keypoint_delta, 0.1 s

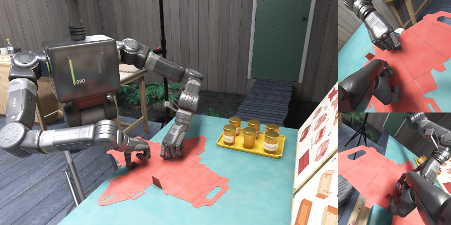R -141 551 799, 7 99 8, 68 -11 72, 18, tips 17 23 106, 17 70 108, 6 44 75, -10 40 66, -21 39 60. L -10 554 837, 8 99 8, 67 -11 73, 18, tips 17 -24 106, 17 -70 108, 6 -43 74, -10 -40 66, -21 -39 60. Base. Camera 554, -2 40 92, 100 5 0

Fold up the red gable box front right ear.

R500498500496500496502499503t500500501i499500501m500500500r500500499l500500500 L499511499507497510497501499t500500500i497485506m500500500r500500499l500500500 B500500500
